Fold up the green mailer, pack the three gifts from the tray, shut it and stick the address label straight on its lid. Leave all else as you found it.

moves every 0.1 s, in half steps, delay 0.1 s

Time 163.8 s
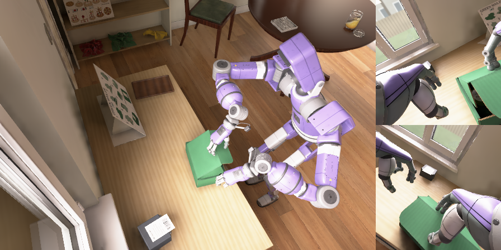C553 R548799436506599489413500451058t515510625i524583625m506583625r490540566e552753529 L552802395490599510596507529052t515487625i524420625m506420625r490460566e644776368

Ri499499500 L452500498478544479500
L443512505485554498500
L436518508490558508500
L434518511491558511500
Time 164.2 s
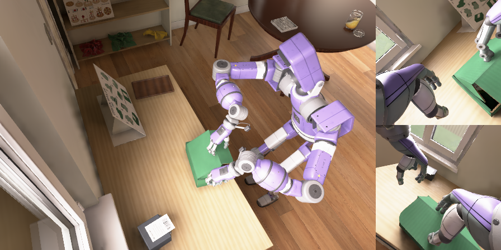C553 R549799436506599489413500451058t515510625i524583626m506583625r490540566e552753529 L542802395503600497600497495052t515487625i524420625m506420625r490460566e632774372

L434516511491558511500
L433516513491560511500
L435520518491560511500
Ri501500500 L439526526491560511500
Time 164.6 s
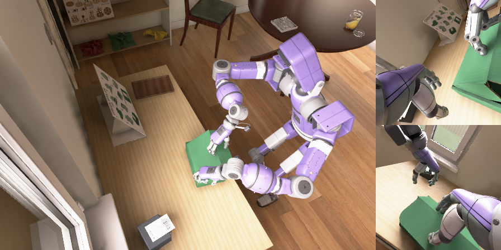C553 R548799436506599489413500451058t515510625i523583626m506583625r490540566e552753529 L529805397495600492591502460052t515487625i524420625m506420625r490460566e624774377

Ri501500500 L448530534490560513500
L457532539488560511500
Ri499500500 L465532544489560510500
L471534550489560510500
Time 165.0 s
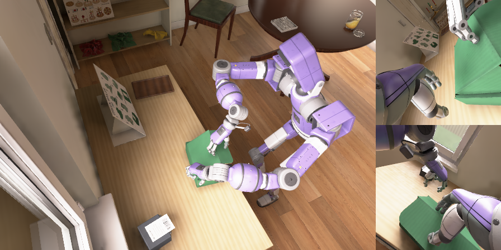C553 R549799436506599489413500451058t515510625i524583625m506583625r490540566e552753529 L517812404482598490562504421052t515487625i524420625m506420625r490460566e609774390

Rm501500500 L478536550492554509500
L482534552493546507500
L484534556494528506500
L489534555496512502500
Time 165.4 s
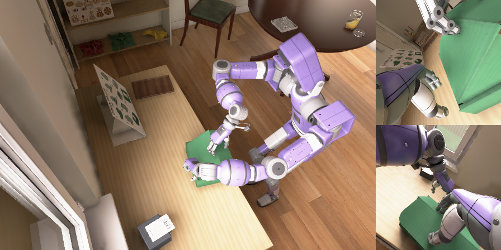C553 R548799436506599489413500451058t515510625i523583625m507583625r490540566e552753529 L512819415474596493530502405052t515487625i524420625m506420625r490460566e601773402

L496524533
Rm499499500 L497508512
Ri500499500
Rt499501500
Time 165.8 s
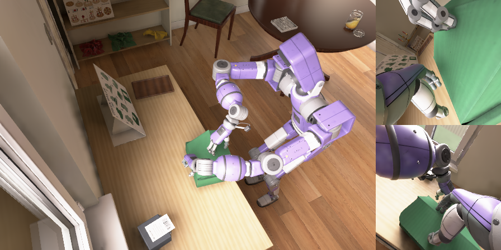C553 R549799436506599489413500451058t515510625i523583625m507583625r490540566e552753529 L511823421473596493528501404052t515487625i524420625m506420625r490460566e600774404

Ri501499500
R498500499501500498500 L506502501
L512506503
R500502500497500505500 L515508502
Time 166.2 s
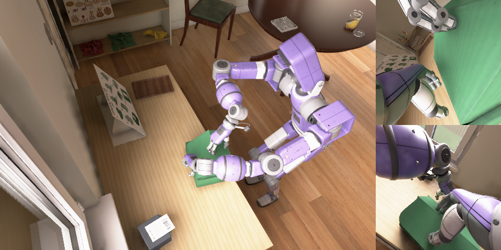C553 R548799436507599489413501451057t515511625i524583625m506583625r490540566e552753528 L512823422473596493528501404052t515487625i524420625m506420625r490460566e601776403

R503506502493500515500t501500500 L512508503
R505510503490500520500t501500500 L508504503
R505510503489500521500i499500500m500501500
R503512502487500525500
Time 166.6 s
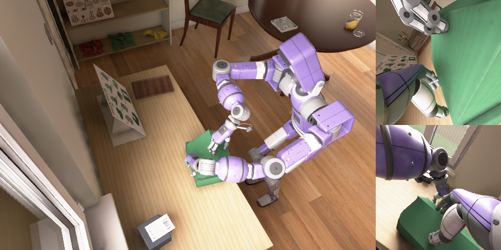C553 R549800436495598483413487452057t515511624i524582625m506583625r490540566e552755530 L514824422473596493528501404052t515487625i523420625m506420625r490460566e603778401

R502516501486498527500e502518508
R500518500486498527500 Le500494496
R497518501486498527500
R494522499490498520500
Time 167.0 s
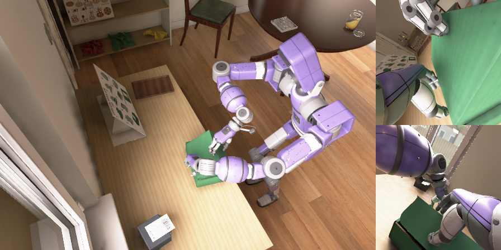C553 R548802436479594475417469453057t515511624i523583625m506583625r490540566e553758532 L514824422473596493528501404052t515487625i523420625m506420625r490460566e603777401

R486528496495498511500 Li501499500
R478526493500500500500
R474522493505502492500
R475516494507502485500 Li502500500
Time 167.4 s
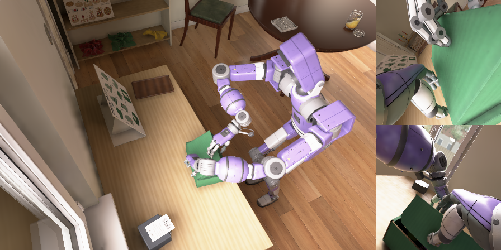C553 R545807435475593472420464453059t516509624i523582625m506583625r490540565e553763532 L514824422473596493528501404052t515487625i523420625m506420625r490460566e603777400

R480514495506502487500
R489516498t499504500r500500501
R500518500498500503500t499506500i500498500m500498500
R506520501t499509500i500496500m500496500r500500498e502510501
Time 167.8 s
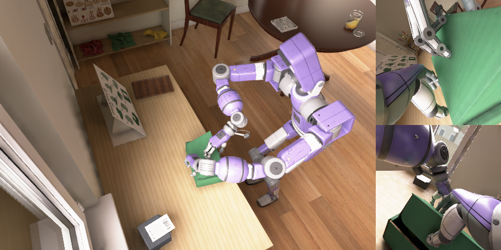C553 R543810435480595475417470453060t516508624i523583625m506583625r490540566e553763532 L514824422473596493529501404052t515487625i524420625m506420625r490460566e603777400

R508520503499500502500r500500497
R508518503503500495500r500500497
R508520503507500488500t500506500i500497500
R510514499515502483500t500501500i500499500m500499500r500500501
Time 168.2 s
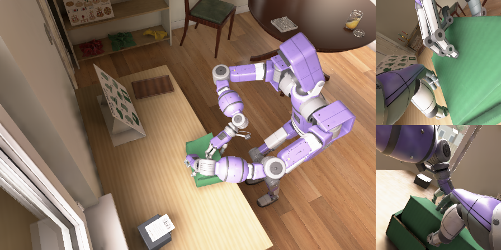C553 R544813435481595475417471453059t516509625i523582625m506583625r490540563e554764532 L514824422473596493529501404052t515487625i524420625m506420625r490460566e603777401

R513512498521504478500t500499500i500501500m500501500r500500502
R511512497523504474500t500498500i500502500
R508512498525504471500t500497500i500503500m500501500
R505512496524502473500t500498500e498480466 Li500499500
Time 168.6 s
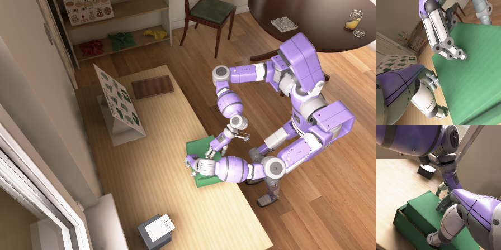C553 R547815436498600491412494453063t516507625i524584625m506587625r490540565e553761526 L514824422473596493528501404052t515487625i525420625m506420625r490460566e603777400

R501514494523502474500m500498500e500484467
R500516496519502477500e502492471
R500516496514502481500m500497500 Li499500500
R499516497511502486500m500497500
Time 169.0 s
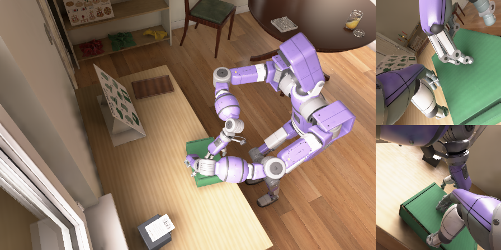C553 R548818435514599505412514454065t516507625i524585625m506587625r490540565e553759519 L514824422473596493528501404052t515487625i524419625m506420625r490460566e603777400

R499514497509502489500m500497501
R500514500507502493500
hold
Ri500502500
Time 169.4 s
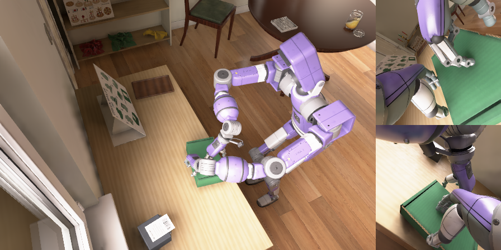C553 R547818434518598508412519456063t516506625i523583625m506585625r490540565e553758517 L514824422473596493528501404052t515487625i523419625m506420625r490460566e603777401

Ri500503500
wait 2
Ri500504500 L498502499
L497502498
Rm501500502
Ri500505501
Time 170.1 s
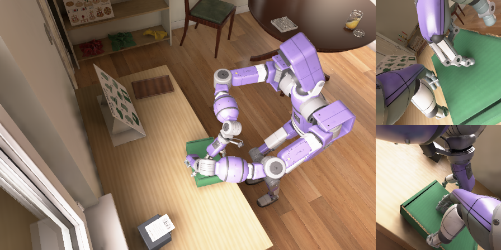C553 R547818434517598508412519456063t516506625i523583625m506585625r490540565e553758517 L514824422473596493528501404052t515487625i523419625m506420625r490460566e603776401

hold
Ri500505500
R502500504 L497490498t500494500i500505500m500505500
R502470504m501500501 L496470495t500490500i500511500m500510500
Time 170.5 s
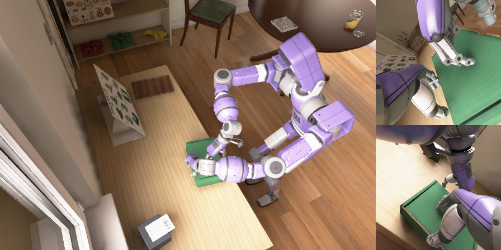C553 R548817435518598508412519456065t516506625i523587626m506586626r490540565e553758517 L514824422473596493528501404050t515485625i523420625m506421625r490460566e603776401

R495444508501498498500i500501500 L494454491501494498500t500495499i500502500m500502500r500500499
R481430519497492501500i500499500m500501499 L495446490503486499500t500499500i500501500m500501500r500499500
R467448534493482503500t499500500r500500501e494472555 L498450487505472496500t500497500i500504500m500503500r500499500
R455468545489466507500i500499500e496484582 L500454481509458494500t501493499i500506499m500505499r500500499
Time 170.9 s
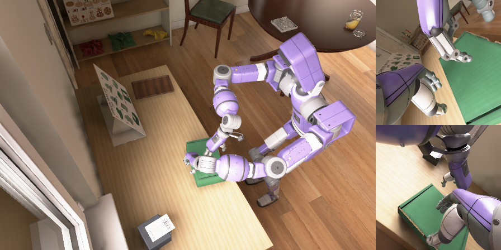C553 R544806438517598508415518451065t516506625i523587626m507586626r490540565e552753523 L513814420475596492538502407038t515479625i523426625m506426625r490459566e603773398

R448484553485456512500e501498597 L506458475510446492500t500499500i500501500m500502500r500501500
R447490554483452513500 L511464471510444492500t500498500i500501500m500501500
R447490554483452513500t500501500 L517470466511442493500t500493499i500503500m500503500r500500499
R446492556484452511500 L522478462511442493500t500497500m500504500r500500501
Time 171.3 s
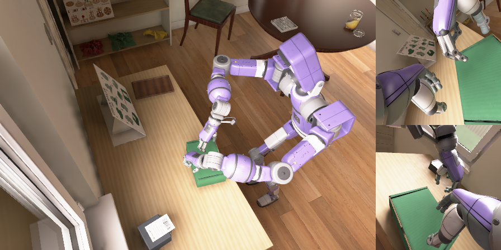C553 R533803449507600500435505424065t515506625i523587626m507586626r490540566e554754543 L515806414484598491571505429029t515474624i523430625m506430625r490460566e609772389

R446492556484452511500 L523482460510444492500t500495499m500503499r500499500
R446492556483452513500 L523482460511444490500t500502500m500501500r500500501
R444492559483450513500 L524482458512442491500t500496500i500501500m500502500r500500499e528490470
R445492558484450514500 L525482459511442493500t501490498i500505499m500505499r500500497
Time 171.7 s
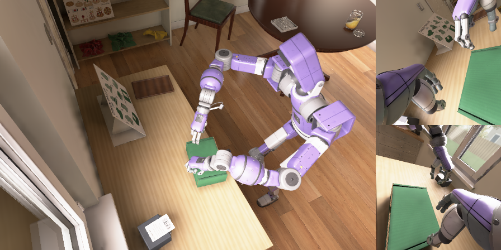C553 R522802461500599490465490407065t515507625i523587626m507586626r490540566e558757557 L520802406493600494593504464024t515471624i523433625m506433625r490460566e616772383

R456492544485462512500 L525482457510442492500t500502501i500500501m500500501r500500501
R478498524493480507500 L525482457511442490500i500499501m500498501r500500501
R495500504499494502500 L518484467509454494500r500500502
hold
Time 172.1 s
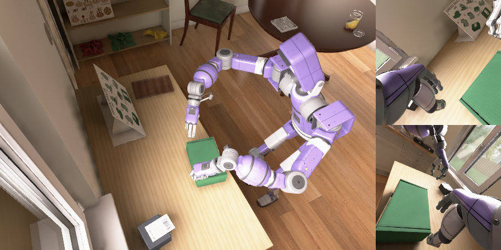C553 R516800466497598483482483403065t515507625i523587626m507586626r490540566e560759560 L525799398499600499600501499023t515472624i523433626m506434625r490460566e619771380

L502500497501494498500
hold
hold
hold
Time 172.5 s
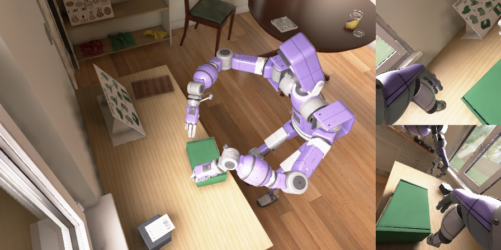C553 R516800466497599483482483403065t515507625i523587626m507586626r490540566e560759560 L525798397500600500600500505025t515473625i523433626m506433625r490460566e619770379

hold
L502500501
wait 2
R501502498
hold
